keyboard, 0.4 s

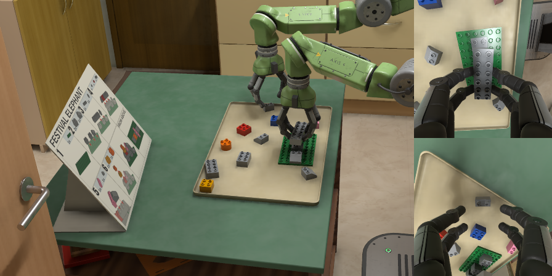R 130 948 1742, 3 100 -7, 94 -1 34, 59, tips 18 -38 146, 18 38 146, -18 37 146, -18 -37 146. L 186 933 1509, 0 100 -1, 94 0 -33, 25, tips 18 20 146, 18 -21 146, -18 -20 146, -18 20 146. Base. Camera 1762, -4 53 85, 100 7 0

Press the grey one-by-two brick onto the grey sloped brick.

R> a1 f1 w1 L> d2 f9 w11 q5 x15
